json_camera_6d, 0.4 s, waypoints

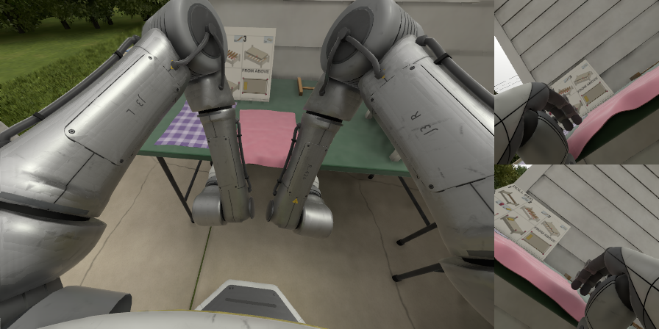R 159 -2 598, 8 -11 99, 7 -99 -12, 58, tips 12 13 134, 24 88 136, 6 88 135, -12 89 132. L -48 -19 614, 8 -11 99, -7 99 11, 59, tips 13 -13 134, 25 -88 135, 7 -89 135, -12 -89 131. Base. Head 6 48. Camera 437, 0 -67 -75
{"right": {"position": [0.159, -0.002, 0.598], "rotation": [-0.994, -0.081, 0.074, 0.072, -0.990, -0.117], "gripper": 0.058, "thumb": [0.012, 0.013, 0.134], "index": [0.024, 0.088, 0.136], "middle": [0.006, 0.088, 0.135], "ring": [-0.012, 0.089, 0.132]}, "left": {"position": [-0.048, -0.019, 0.614], "rotation": [0.995, 0.076, -0.071, -0.068, 0.991, 0.114], "gripper": 0.059, "thumb": [0.013, -0.013, 0.134], "index": [0.025, -0.088, 0.135], "middle": [0.007, -0.089, 0.135], "ring": [-0.012, -0.089, 0.131]}, "base": [0.000, 0.000, 0.000], "head": [0.105, 0.837]}

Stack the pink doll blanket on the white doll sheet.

{"right": {"position": [0.159, -0.011, 0.602], "rotation": [-0.994, -0.082, 0.074, 0.073, -0.990, -0.117], "gripper": 0.059, "thumb": [0.012, 0.013, 0.134], "index": [0.024, 0.088, 0.136], "middle": [0.007, 0.089, 0.135], "ring": [-0.012, 0.089, 0.131]}, "left": {"position": [-0.047, -0.028, 0.621], "rotation": [0.995, 0.077, -0.070, -0.069, 0.991, 0.114], "gripper": 0.059, "thumb": [0.013, -0.013, 0.134], "index": [0.025, -0.089, 0.135], "middle": [0.007, -0.089, 0.135], "ring": [-0.012, -0.089, 0.131]}, "base": [0.000, 0.000, 0.000], "head": [0.106, 0.837]}
